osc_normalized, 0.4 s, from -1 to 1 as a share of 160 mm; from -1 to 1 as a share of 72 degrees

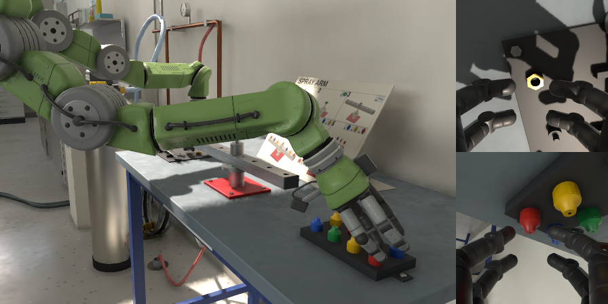R 578 -548 54, 45 -45 -77, 71 71 0, 35, tips 18 -25 146, 18 25 146, -18 26 147, -18 -26 147. L 646 295 14, -1 0 -100, -98 20 1, 31, tips 18 24 130, 18 -24 131, -18 -24 130, -18 23 131. Base. Camera 87 -923 328, 47 85 -23, 88 -48 1

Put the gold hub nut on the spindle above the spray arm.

[-0.004, 0.006, 0.003, 0.000, 0.000, 0.000, 0.45, 0.000, 0.000, 0.000, 0.000, 0.000, 0.000, 0.000, 0.000, 0.000, 0.000, 0.000, 0.000, -0.008, 0.004, 0.000, 0.000, 0.000, 0.000, 0.51, 0.000, 0.000, 0.000, 0.000, 0.000, 0.000, 0.000, 0.000, 0.000, 0.000, 0.000, 0.000, 0.000, 0.000, 0.000]
